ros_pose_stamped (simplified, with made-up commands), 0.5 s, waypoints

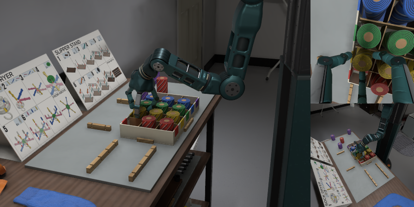R 460 -57 86, 13 -11 -99, -77 61 -17, 59, tips 0 -38 152, 33 19 152, -32 19 152. Base. Camera 341 1418 729, 4 -92 -39, -100 -3 -2
pose: {position: {x: 0.4600, y: -0.0566, z: 0.0860}, orientation: {x: -0.434, y: 0.897, z: -0.078, w: 0.035}}
gripper: {position: 0.0589}
thumb: {thumb_x: 0.0000, thumb_y: -0.0376, thumb_z: 0.1524}
index: {index_x: 0.0331, index_y: 0.0191, index_z: 0.1522}
middle: {middle_x: -0.0324, middle_y: 0.0187, middle_z: 0.1521}
base: {forward: 0.0000, left: 0.0000, turn_left: 0.000}

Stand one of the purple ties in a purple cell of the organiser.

pose: {position: {x: 0.4617, y: -0.1047, z: 0.1373}, orientation: {x: -0.388, y: 0.919, z: -0.065, w: 0.029}}
thumb: {thumb_x: 0.0000, thumb_y: -0.0374, thumb_z: 0.1524}
index: {index_x: 0.0329, index_y: 0.0191, index_z: 0.1521}
middle: {middle_x: -0.0320, middle_y: 0.0183, middle_z: 0.1520}
base: {forward: -0.0001, left: 0.0000, turn_left: 0.000}
